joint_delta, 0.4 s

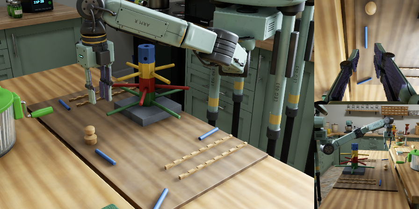R joints -22 113 78 64 73 110 55, 794 -134 214, 0 0 -100, -98 21 0, 30. Torso joints 602. Base. Camera 1437 552 621, -72 -54 -43, -60 80 -1

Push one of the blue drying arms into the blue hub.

R458424536614537415458500 B500500500
